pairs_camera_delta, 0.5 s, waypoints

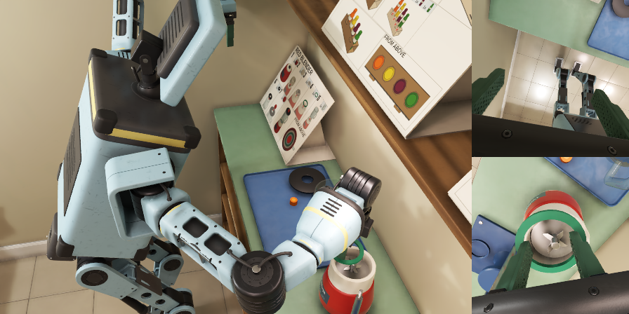R 271 221 1106, 2 75 66, 54 -56 62, 48. L -35 -390 1423, 1 76 65, 28 62 -73, 110. Base. Camera 1889, -1 -76 -65

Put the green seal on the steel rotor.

R: position x=+23 y=+26 z=+6 rotation rx=-0.3 ry=+1.0 rz=+0.7 grip=+9 | L: position x=+0 y=+0 z=+0 | base forward=+0 left=+0 turn_left=+0.0
